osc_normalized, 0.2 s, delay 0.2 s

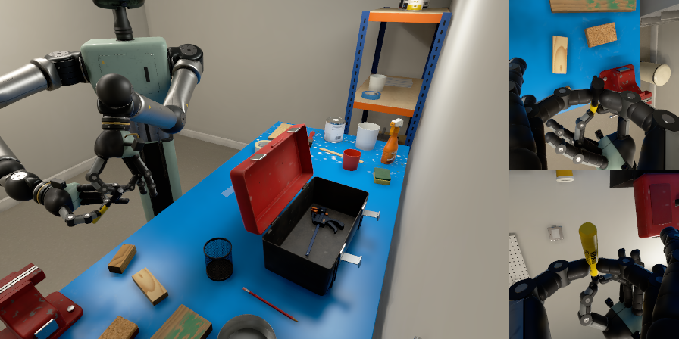R 726 -69 255, 51 84 -15, -85 52 1, 5, tips 0 -13 129, 23 77 146, 0 9 132, -23 77 146. L 760 -15 322, 41 -15 -90, 49 -80 35, 6, tips 0 14 129, 23 -78 145, 0 -9 131, -23 -77 146. Camera 1376 138 714, -82 24 -51, 28 96 0

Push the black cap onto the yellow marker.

[0.023, 0.038, 0.048, 0.000, 0.000, 0.000, 1.00, 0.000, 0.000, 0.000, 0.000, 0.000, 0.000, 0.000, 0.000, 0.000, 0.000, 0.000, 0.000, 0.000, 0.000, 0.000, 0.000, 0.000, 0.000, 1.00, 0.000, 0.000, 0.000, 0.000, 0.000, 0.000, 0.000, 0.000, 0.000, 0.000, 0.000, 0.000]
